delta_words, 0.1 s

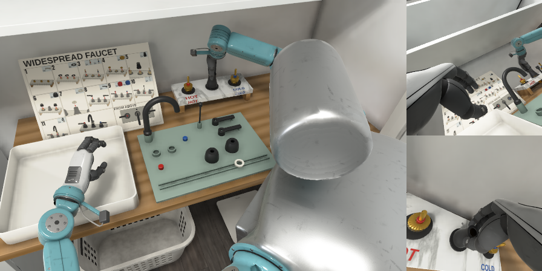R 45 588 980, 0 100 0, 1 0 100, 25, tips 15 27 124, 22 66 125, 4 67 125. L -265 561 508, 15 52 84, 8 84 -53, 40, tips 15 -19 124, 21 -75 125, 4 -74 125. Base. Camera 709, 1 69 73, 100 -2 0

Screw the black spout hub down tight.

R left 1 cw 19 close 15t503520494i498487496m500491497 L right 0 open 1t500501500i500500500m500500500 B500500500
